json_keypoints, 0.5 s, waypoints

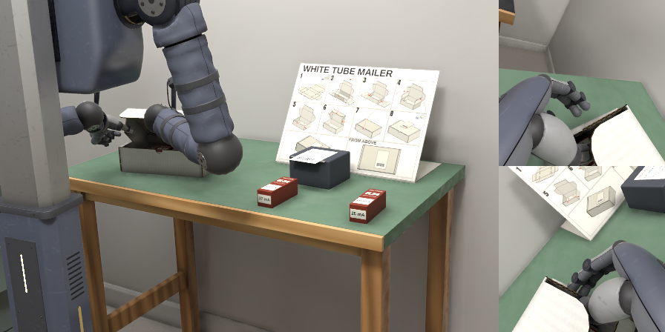R 486 -40 916, 79 46 -40, 42 -89 -18, 0, tips 14 38 124, 25 50 124, 7 53 125, -10 43 55, -22 42 51. L 438 195 915, 87 -27 -42, -21 -96 18, 42, tips 15 -20 125, 25 -77 126, 9 -76 125, -10 -41 61, -22 -40 55. Base. Camera -1079 -985 1355, 85 44 -28, 45 -89 -4
{"right": {"points": [391.3, -94.9, 964.1, 482.2, -30.8, 917.8, 490.7, -48.6, 914.2], "thumb": [14.4, 37.9, 124.2], "index": [25.1, 50.0, 124.1], "middle": [7.2, 52.7, 124.5], "ring": [-10.0, 42.6, 55.4], "little": [-22.0, 41.8, 50.6]}, "left": {"points": [334.3, 227.4, 965.9, 431.7, 165.6, 920.6, 444.5, 225.0, 909.4], "thumb": [15.0, -19.5, 124.8], "index": [25.4, -77.0, 125.5], "middle": [8.6, -75.7, 125.4], "ring": [-10.3, -40.9, 60.8], "little": [-21.8, -39.8, 54.8]}, "base": [0.0, 0.0, 0.000]}

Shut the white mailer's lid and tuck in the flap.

{"right": {"points": [393.9, -94.4, 961.1, 482.6, -29.3, 912.1, 491.3, -47.0, 908.5], "thumb": [22.4, 66.0, 111.2], "index": [20.0, 38.0, 119.2], "middle": [5.7, 43.7, 119.5], "ring": [-10.4, 42.0, 55.7], "little": [-21.7, 41.8, 50.5]}, "left": {"points": [319.0, 277.9, 990.5, 399.1, 189.6, 938.8, 431.1, 283.1, 924.8], "thumb": [15.0, 0.5, 124.8], "index": [23.8, -93.9, 125.0], "middle": [6.6, -94.8, 125.4], "ring": [-10.3, -40.8, 64.6], "little": [-20.9, -38.9, 59.4]}, "base": [0.1, 0.0, 0.000]}
